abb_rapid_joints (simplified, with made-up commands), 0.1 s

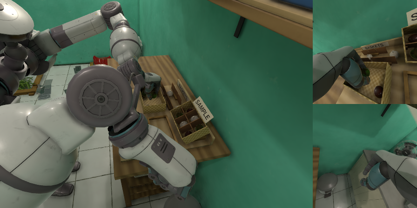R joints 144 70 -79 96 -111 95 -129, 756 -525 274, 0 0 -100, 86 -50 0, 4, tips 21 40 153, 24 76 154, 9 54 93. L joints 147 21 -108 106 71 -105 128, 756 34 76, 9 11 -99, -65 -75 -14, 16, tips 21 -32 153, 23 -83 155, 9 -54 84. Torso joints 279. Base. Camera 707 -678 649, 7 74 -67, 100 -5 6
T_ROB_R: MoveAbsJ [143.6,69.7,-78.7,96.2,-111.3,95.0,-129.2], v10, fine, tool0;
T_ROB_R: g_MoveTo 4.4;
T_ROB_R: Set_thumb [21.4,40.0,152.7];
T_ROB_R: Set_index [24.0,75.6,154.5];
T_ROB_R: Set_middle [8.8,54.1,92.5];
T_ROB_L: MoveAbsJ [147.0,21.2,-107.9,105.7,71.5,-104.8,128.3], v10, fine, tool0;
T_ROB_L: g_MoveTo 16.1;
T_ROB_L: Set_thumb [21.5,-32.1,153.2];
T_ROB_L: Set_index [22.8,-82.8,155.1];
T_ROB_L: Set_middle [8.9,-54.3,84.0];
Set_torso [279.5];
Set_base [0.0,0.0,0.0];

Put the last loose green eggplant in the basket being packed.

T_ROB_R: MoveAbsJ [143.6,69.7,-78.7,96.3,-111.3,95.0,-129.2], v10, fine, tool0;
T_ROB_R: Set_thumb [21.6,40.0,152.7];
T_ROB_R: Set_index [24.0,75.7,154.5];
T_ROB_R: Set_middle [8.8,54.1,92.6];
T_ROB_L: MoveAbsJ [146.1,20.9,-109.5,106.1,70.6,-103.5,129.7], v150, fine, tool0;
T_ROB_L: g_MoveTo 1.4;
T_ROB_L: Set_thumb [22.2,-37.2,152.2];
T_ROB_L: Set_index [23.5,-78.4,154.4];
T_ROB_L: Set_middle [8.8,-54.3,83.9];
